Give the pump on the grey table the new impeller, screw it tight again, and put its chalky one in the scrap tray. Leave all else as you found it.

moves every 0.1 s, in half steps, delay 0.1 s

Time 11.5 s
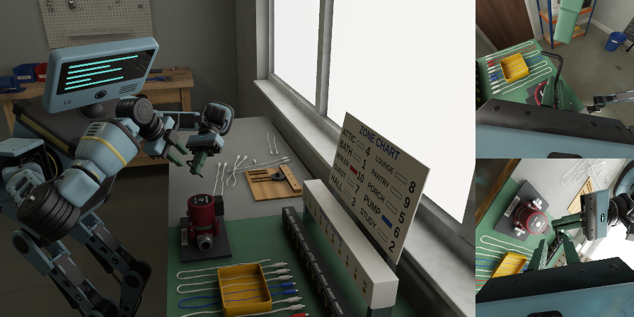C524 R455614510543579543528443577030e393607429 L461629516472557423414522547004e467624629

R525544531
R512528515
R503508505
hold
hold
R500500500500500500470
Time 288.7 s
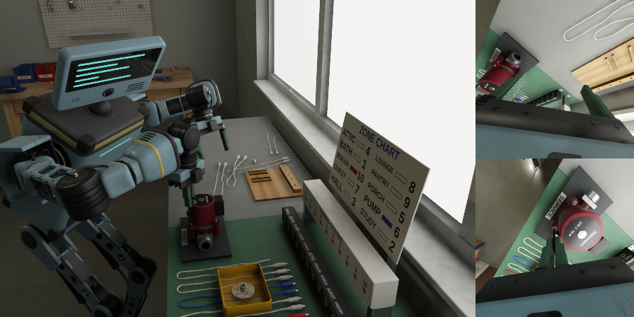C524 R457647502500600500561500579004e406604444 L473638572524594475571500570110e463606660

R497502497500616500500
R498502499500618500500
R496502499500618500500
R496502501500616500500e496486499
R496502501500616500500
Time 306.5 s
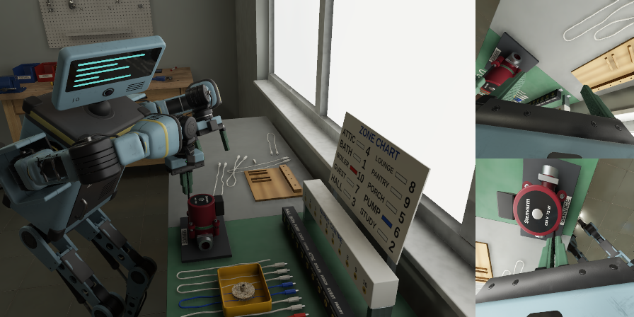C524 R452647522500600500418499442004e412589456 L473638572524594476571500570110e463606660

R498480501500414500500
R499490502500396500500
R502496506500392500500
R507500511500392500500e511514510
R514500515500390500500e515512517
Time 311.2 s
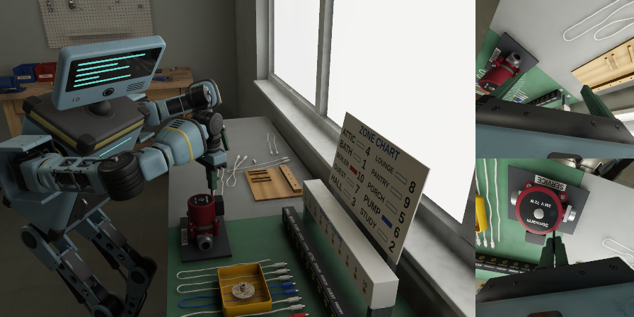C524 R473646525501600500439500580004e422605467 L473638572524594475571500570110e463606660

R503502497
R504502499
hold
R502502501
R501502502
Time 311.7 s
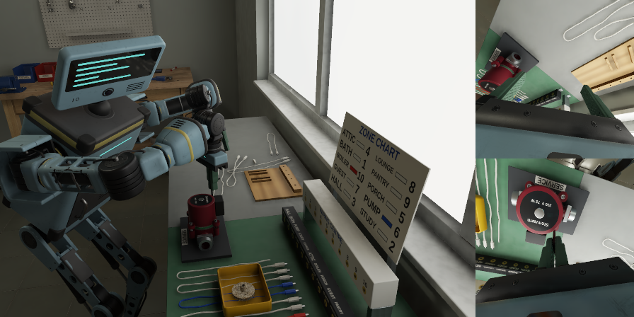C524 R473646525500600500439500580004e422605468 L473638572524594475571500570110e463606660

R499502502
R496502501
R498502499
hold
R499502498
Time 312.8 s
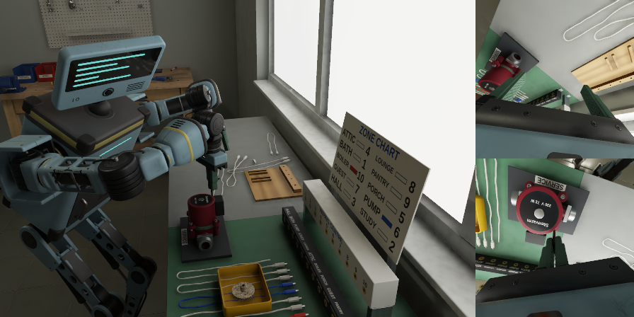C524 R473646525500600500440500580004e422605467 L473638572524594475571500570110e463606660

R500506500
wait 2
R501504498500548500500
R501502498500598500500
R501502496500616500500
R501502496500618500500e497488497
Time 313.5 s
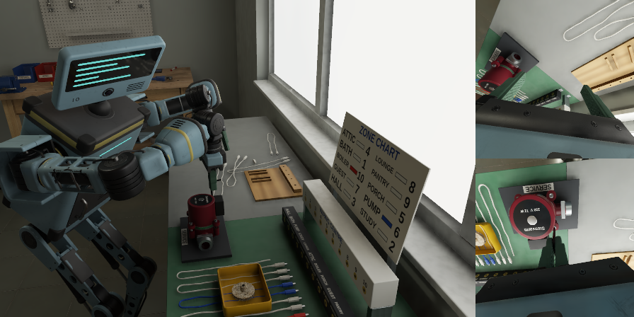C524 R473646524500600500482500598004e422605467 L473638572524594475571500570110e463606660

R499502496500616500500
R499502496500616500500
R497502497500616500500
R498502499500616500500
R498502499500616500500
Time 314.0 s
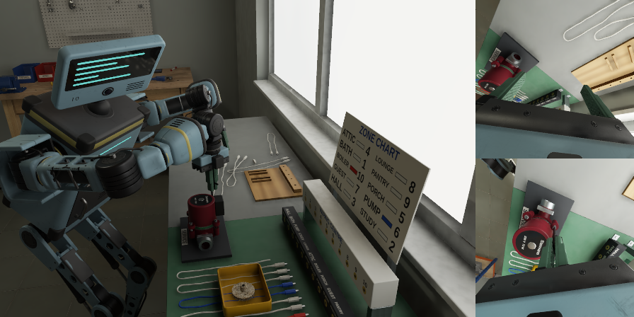C524 R473646523500600500579500561004e421603466 L473638572524594476571500570110e463606660

R498500499500616500500
R496500501500616500500
R496500501500616500500e497488497
R497500503500616500500
R497500503500616500500
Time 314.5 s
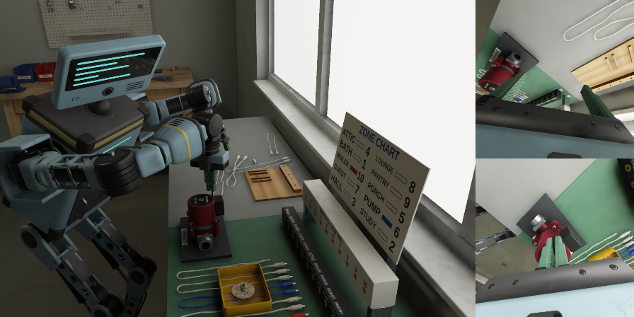C524 R472646523500600500590500457004e421601465 L473638572524594475571500570110e463605660

R497500505500614500500
R499500504500614500500
R499498504500616500500
R500498506500616500500e497482503
R502498506499618498500
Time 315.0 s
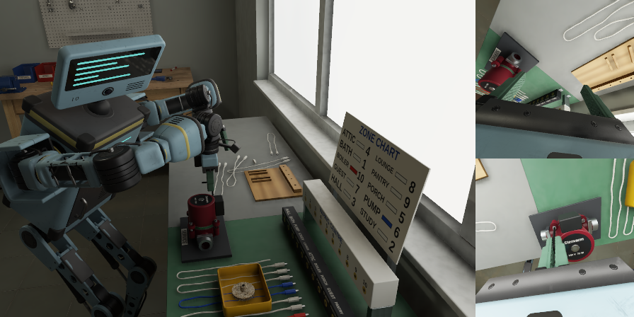C524 R471646524500600500503500400004e420599466 L473638572524594476571500570110e463606660

R502498506499618498500
R503498503502616499500
R503500503502616499500
R505500503500616500500
R505500503500616500500
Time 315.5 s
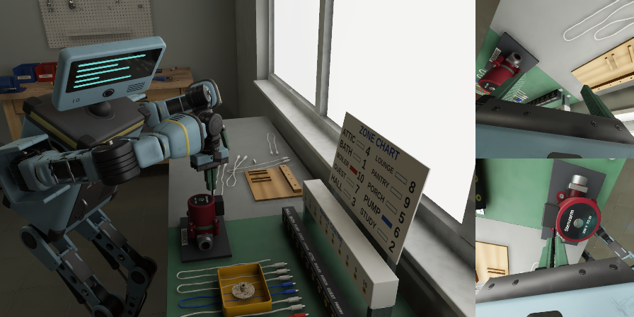C524 R471646525500600500412500452004e420595467 L473638572524594475571500570110e463606660

R504502501499616498500
R504502501499608498500
R502502501502568499500
hold
hold
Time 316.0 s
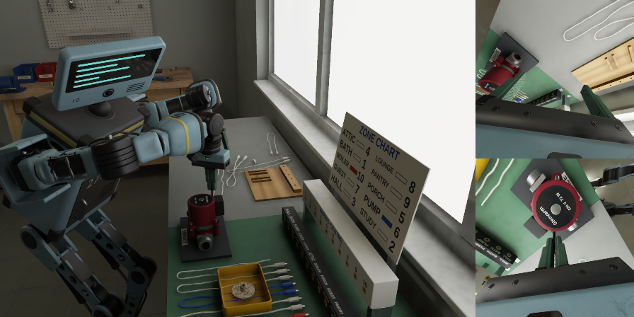C524 R472647525500600500406500535004e420592468 L473638572524594476571500570110e463606660

hold
R500494500
R500488500500492500500
R498488501500450500500
R496494499500406500500
R496500499500388500500e501508496
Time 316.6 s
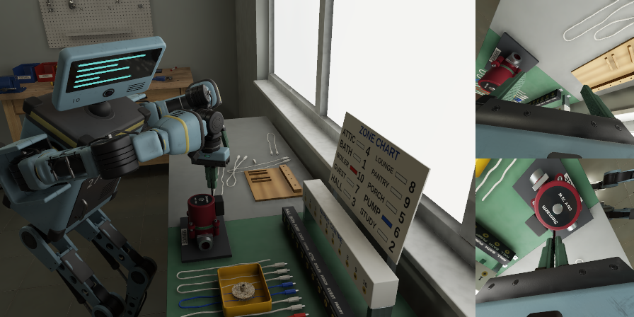C524 R472645525500600500402500519004e420592468 L473638572524594475571500570110e463606660

R498502499500386500500
R498500499500384500500
R497500497500384500500
R497500497500382500500
R499502496500384500500
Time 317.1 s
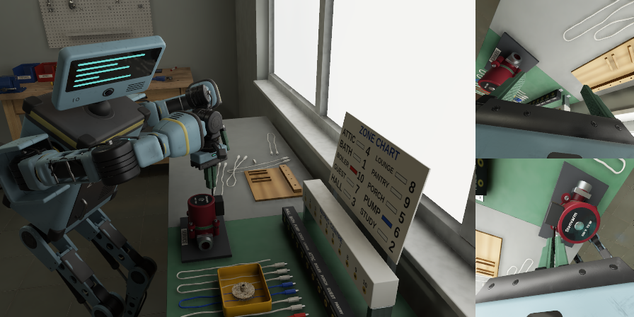C524 R471645525500600500437500422004e420595467 L473638572524594476571500570110e463606660

R499502496500384500500
R499500496500382500500
R501500496500382500500
R501500498500384500500e499508496
R501500498501384502500
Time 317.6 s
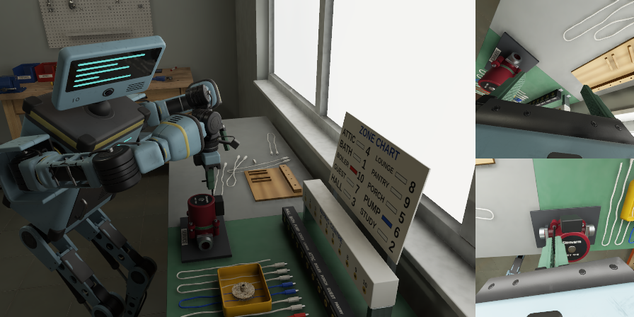C524 R471645524500600500542500409004e420599466 L473638572524594475571500570110e463606660

R503500497501384502500
R504502499500384500500
R504502499500382500500
R502500501500382500500
R502500501502382499500e502500501
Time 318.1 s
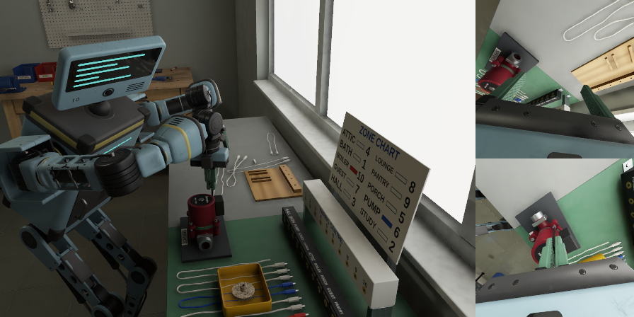C524 R472645523500600500600500496004e421602466 L473638572524594475571500570110e463606660

R502500501500382500500
R502500501500384500500
R503500503501384502500
R502502501501384502500
R501500504500384500500
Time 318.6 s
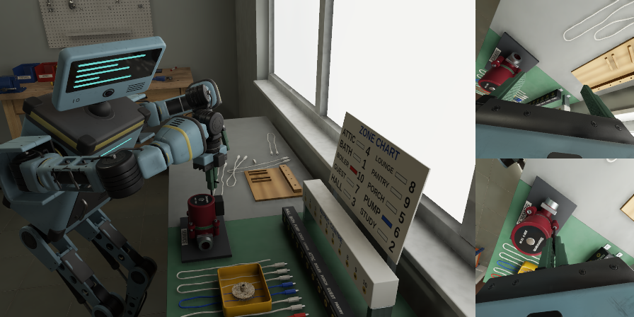C524 R473645524500600500548500588004e422603467 L473638572524594475571500570110e463606660

R499500504500392500500
R499502502500432500500
R500506500500476500500
R502508499
R500510500
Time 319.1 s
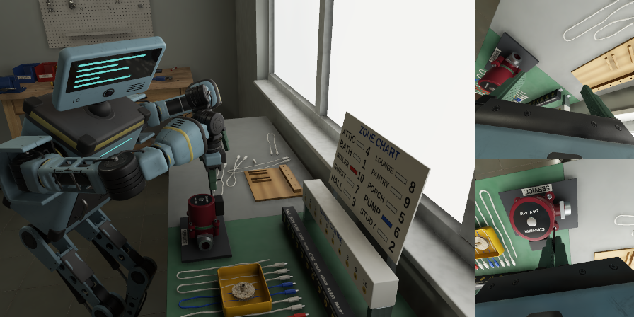C524 R473646524500600500476500597004e422605467 L473638572524594475571500570110e463606660

R500508500500500500500
hold
hold
R499502498500548500500
R499502496498598501500e495484495
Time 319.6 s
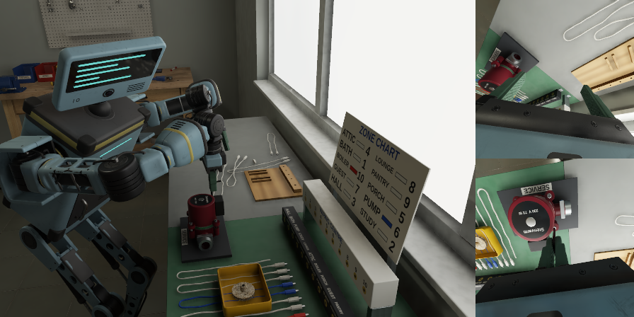C524 R473647524500600500476500597004e422605467 L473638572524594475571500570110e463606660

R499502496500616500500e495466495
R499500496500618500500
R497500497501618502500
R497500497501618502500
R495500497500616500500e498486499
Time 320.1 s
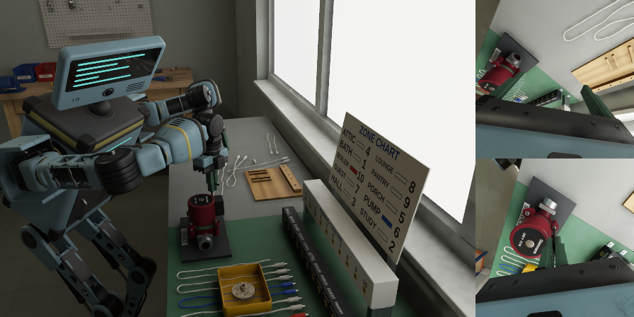C524 R473647523500600500570500571004e421601466 L473638572524594476571500570110e463606660

R496500499498618501500
R496500499498616501500
R496500501500616500500
R496500501500618500500
R497500503500618500500
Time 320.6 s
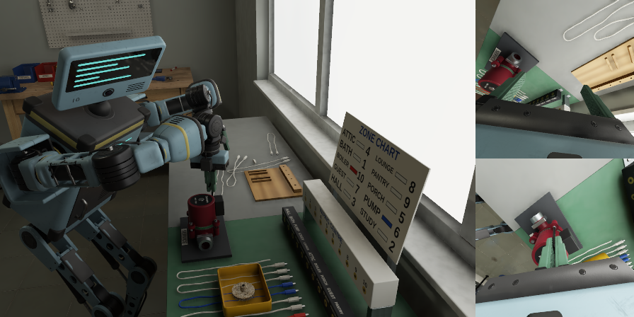C524 R472647523500600500595500469004e420598465 L473638572524594475571500570110e463606660

R497500503500616500500e496482501
R499500502500616500500
R499500504500616500500
R499500504498616501500
R501500504500616500500
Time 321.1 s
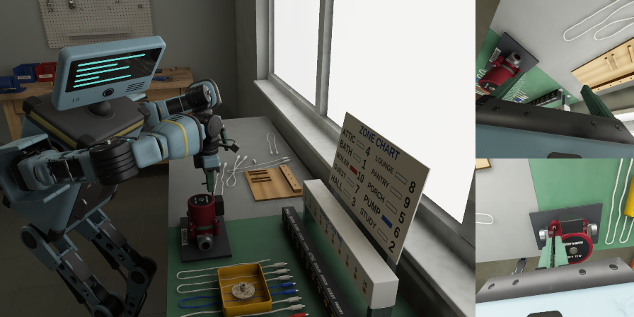C524 R471647524500600500515500401004e419594466 L473638572524594475571500570110e463606660

R501500504500616500500e498478509
R503500503500618500500
R503500503500616500500
R505500503500616500500
R505500503500616500500
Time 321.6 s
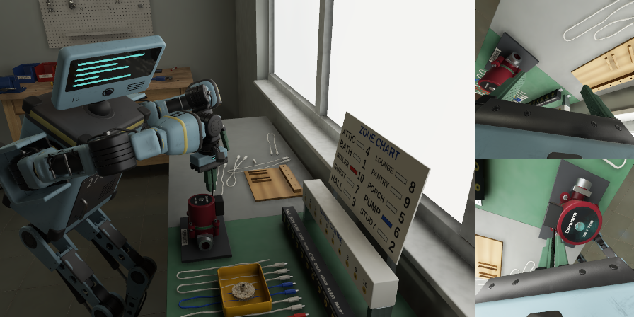C524 R471647525500600500418500442004e419589468 L473638572524594476571500570110e463606660

R504498501500616500500
R504498501499610498500
R502490501499568498500
R500484500500516500500
R498488501502456499500
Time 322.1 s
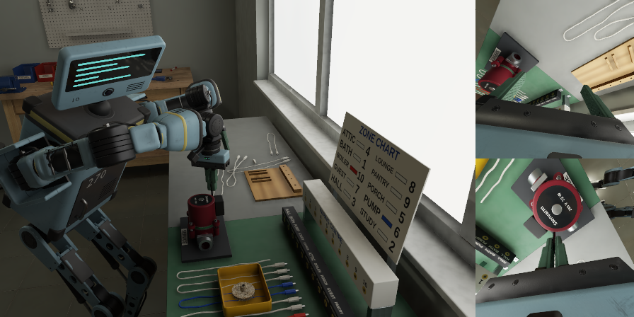C524 R472646525500600499405500532004e418585470 L473638572524594476571500570110e463606660

R498494499500408500500
R498500499500386500500e500512492
R496500499500384500500
R496500499500384500500
R497502497500384500500
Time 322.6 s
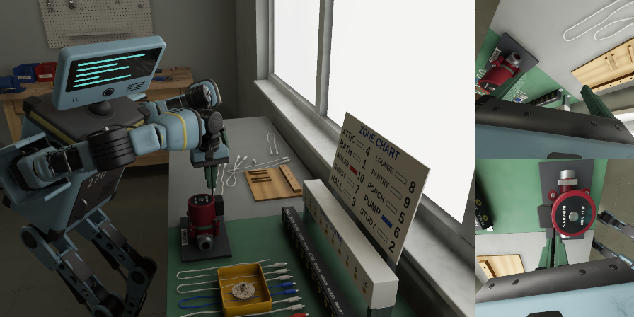C524 R471645525500600500410500456004e418587468 L473638572524594475571500570110e463606660

R499502496500384500500
R499500496500384500500
R498500494500384500500
R499500496500384500500
R501502496500382500500e501512496
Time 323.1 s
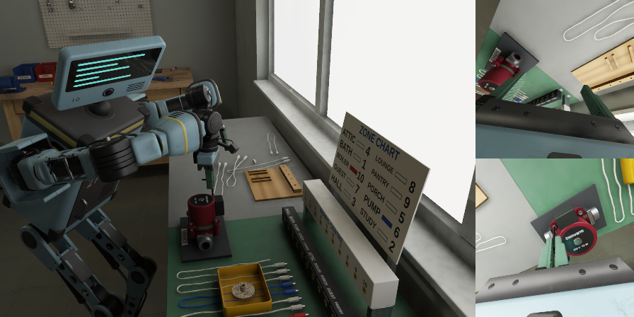C524 R471645524500600500498500400004e419593466 L473638572524594475571500570110e463606660

R501502498500382500500
R503500497500384500500
R503500497500384500500
R504500499500382500500
R504500499500382500500
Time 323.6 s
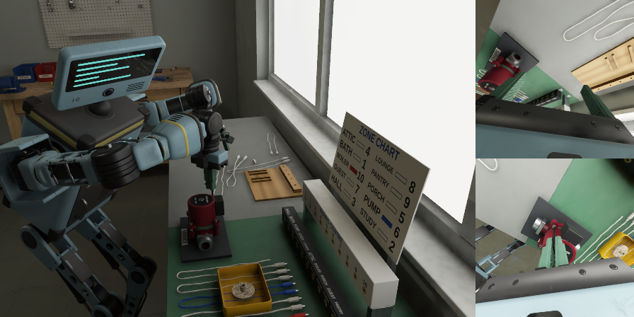C524 R471645523500600500589500454004e420597465 L473638572524594475571500570110e463606660

R502502501500384500500e503504503
R502502501500384500500
R502500501500384500500
R502500501501382502500
R503500503501382502500
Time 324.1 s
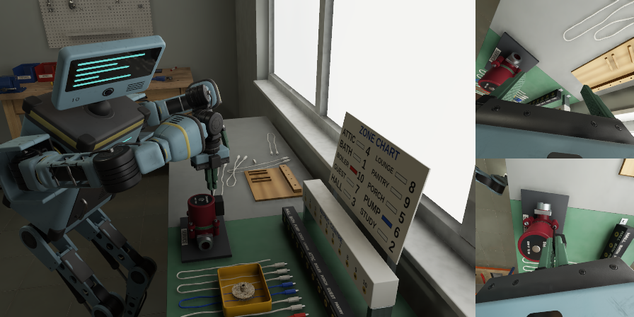C524 R472645523501600500581500558004e421599466 L473638572524594475571500570110e463606660

R503500503500384500500
R501502504500384500500
R499502504500392500500
R501502502500432500500
R500504500500474500500
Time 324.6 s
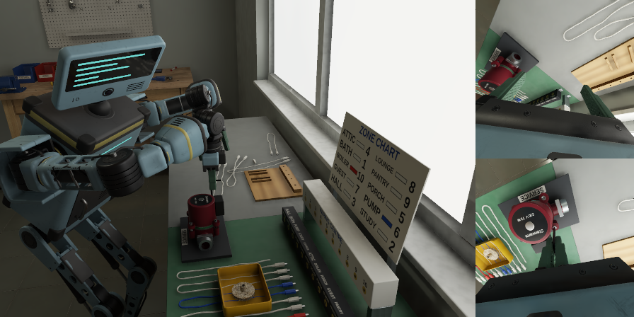C524 R473645524500600500487500599004e422602467 L473638572524594476571500570110e463606660

R500508500
R500510500
R500508500
hold
hold
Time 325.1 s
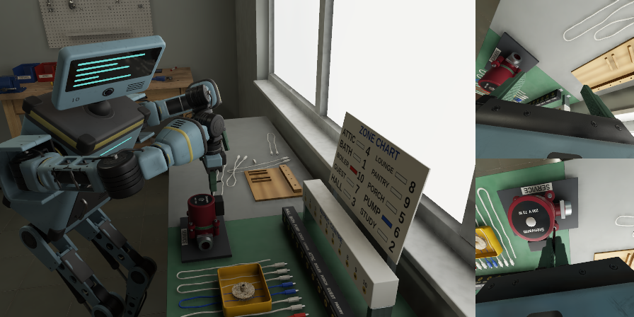C524 R473647524500600500475500597004e422604467 L473638572524594475571500570110e463606660

R499502498500550500500e500492500
R499502496500600500500
R499502496500616500500
R499500496500616500500
R499500496501616502500
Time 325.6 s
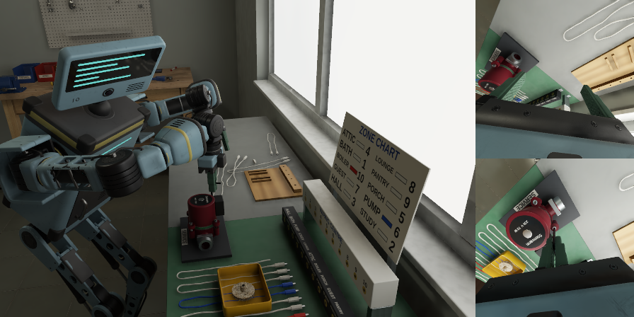C524 R473647524501600500533500594004e421602466 L473638572524594475571500570110e463606660

R497500497500616500500
R495500497498616501500e495486497
R496500499498612501500
R496500499500612500500
R496500499500612500500
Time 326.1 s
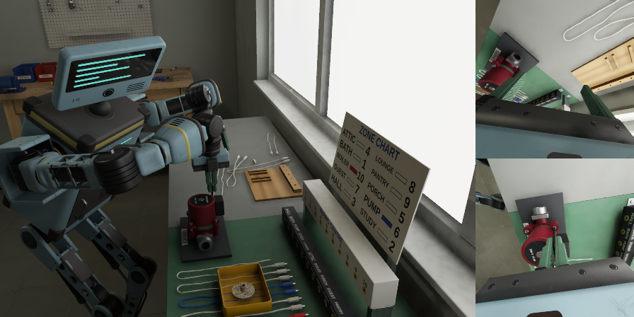C524 R472647523500600500599500514004e420600465 L473638572524594475571500570110e463606660

R496500501500612500500
R496500501498610501500
R497500503498612501500e496484501
R499500502498616501500
R499500504500618500500
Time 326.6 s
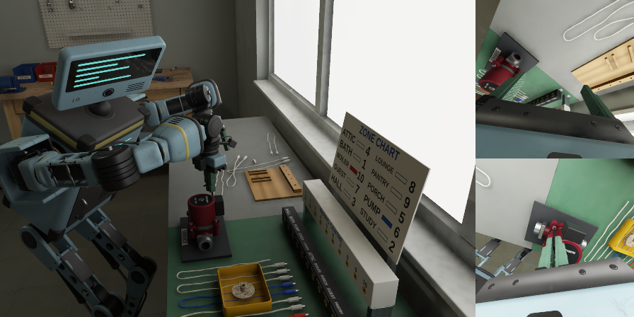C524 R471647523500600500561500421004e420597465 L473638572524594475571500570110e463606660

R499500504500618500500
R501500504500616500500e497482505
R501500504500616500500
R503500503500618500500
R503500503500616500500
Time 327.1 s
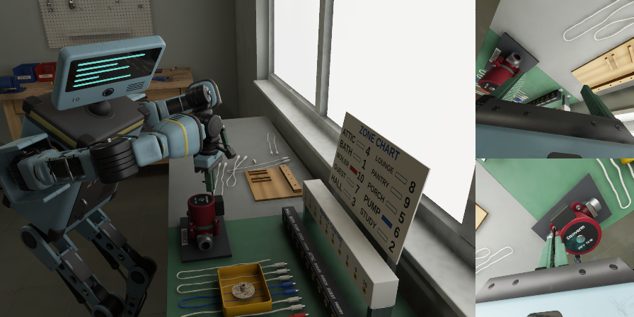C524 R471647524500600500456500410004e419593466 L473638572524594476571500570110e463606660

R503500503500616500500
R505500503500618500500e496476509
R504500501500618500500
R504498501500616500500
R502492501499580498500
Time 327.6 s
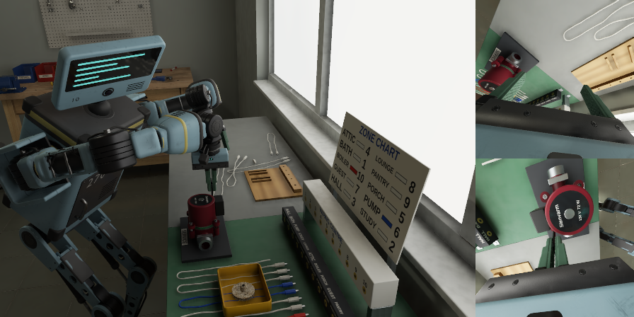C524 R472647525500600500400500499004e419588468 L473638572524594475571500570110e463606660

R502484501500532500500
R500484500500472500500
R496494499500418500500
R496500499500392500500
R498500499500386500500
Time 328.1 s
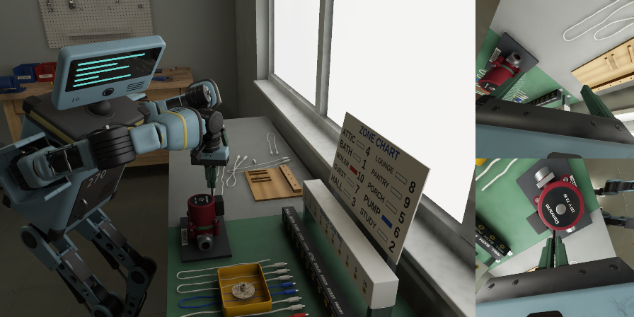C524 R472645525500600500400500506004e418587469 L473638572524594475571500570110e463606660

R496502499500384500500
R495502497500382500500
R497500497500384500500
R499500496500384500500
R499502496500384500500e501510496
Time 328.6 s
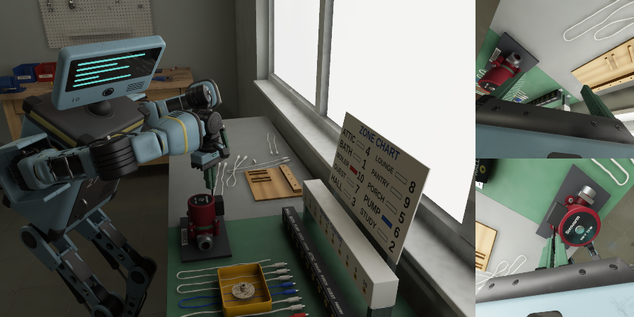C524 R471645524500600500449500414004e419592467 L473638572524594475571500570110e463606660

R498500494500384500500
R501500496500384500500
R503502495500384500500
R503500497500384500500
R503500497500382500500
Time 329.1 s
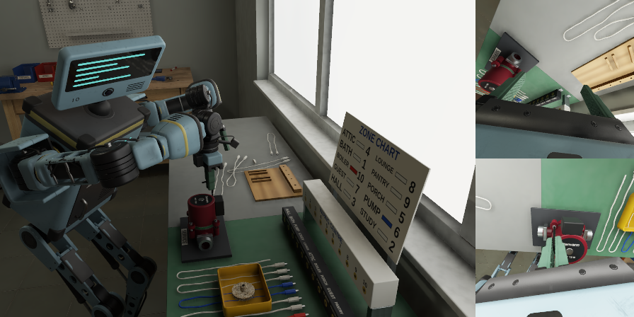C524 R471645523500600500554500416004e420596465 L473638572524594475571500570110e463606660

R502500499500384500500
R502502499500384500500
R504502501500382500500e503506503
R504500501501382502500
R504500501500384500500
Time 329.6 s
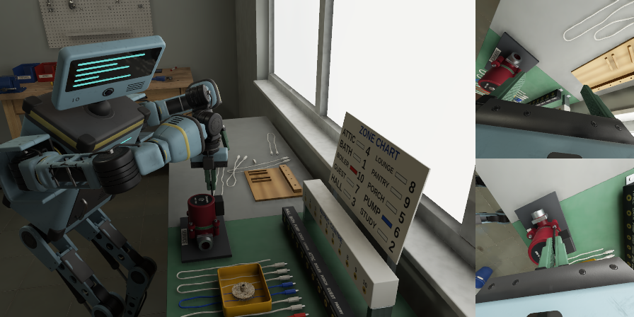C524 R472645523500600500599500511004e420600465 L473638572524594475571500570110e463606660

R502502501500384500500
R502500501500382500500
R503500503500384500500
R501500504500384500500
R499500504500384500500
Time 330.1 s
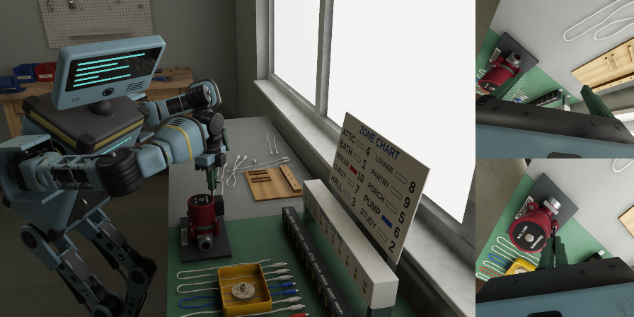C524 R473645523500600500535500594004e421602466 L473638572524594476571500570110e463606660

R499502504500418500500
R501504502500466500500
R500506500500492500500
R500510500
R500510500
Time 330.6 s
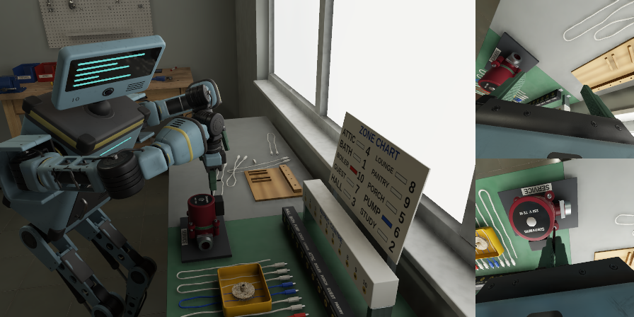C524 R473646524500600500476500597004e422604467 L473638572524594475571500570110e463606660

hold
hold
R501502498501550502500e501490502
R501502496500600500500
R499502496498616501500
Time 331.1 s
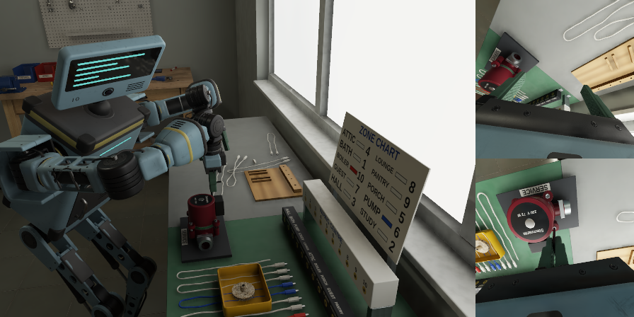C524 R473647524500600500491500600004e422603467 L473638572524594475571500570110e463606660

R499502496498616501500
R497502495500616500500
R497502495500616500500
R497502497500616500500
R496500499498616501500
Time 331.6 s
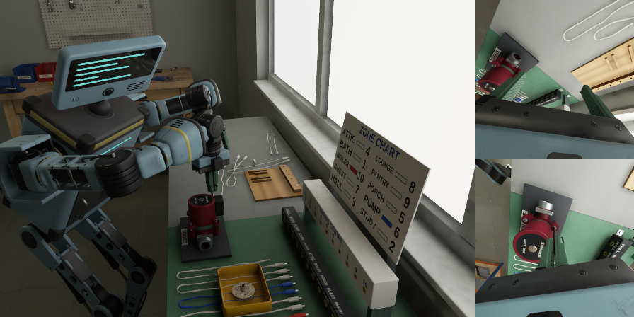C524 R472647523500600501585499553004e421602466 L473638572524594475571500570110e463606660

R496500499498614501500e496486499
R496500499500612500500
R496500501500614500500
R496500501498616501500
R497500503498616501500
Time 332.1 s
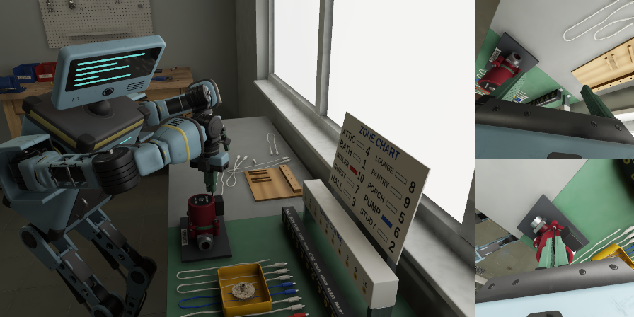C524 R471647523500600501586500450004e420599465 L473638572524594475571500570110e463606660

R497500503498618501500e499486504
R499500504500618500500
R499500504500618500500
R501500504500616500500e497480505
R501500504500616500500
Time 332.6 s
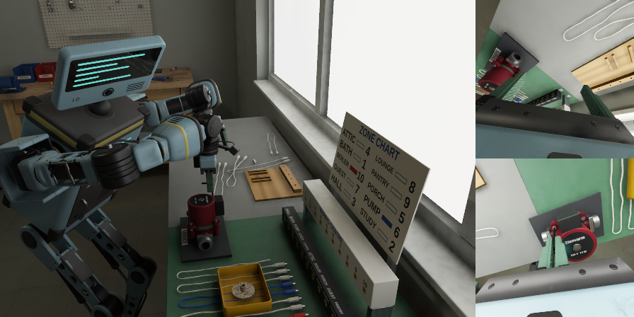C524 R471647524500600500494500400004e420596465 L473638572524594475571500570110e463606660

R503500503500616500500
R503500503500616500500
R503500503500616500500
R505500503500616500500
R504500501500616500500
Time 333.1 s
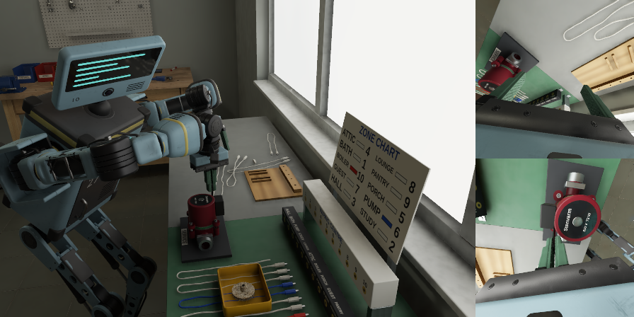C524 R471647525500600500408500460004e419592467 L473638572524594476571500570110e463606660

R504498501500612500500
R502492499500572500500
R500484500502520499500
R498486501502460499500e498492501
R498494501500412500500
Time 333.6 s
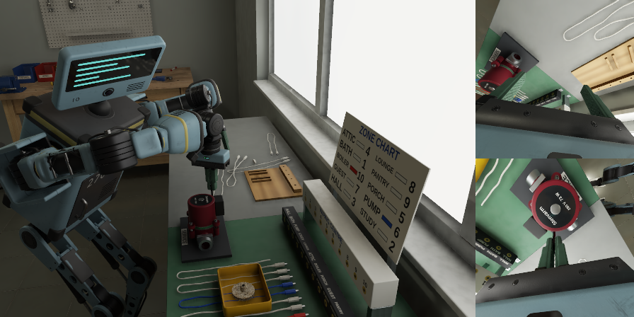C524 R472646525500600500406500533004e419589468 L473638572524594475571500570110e463606660

R498498501500390500500
R496500499500384500500
R495502497500384500500
R497502495499384498500
R497502497500384500500
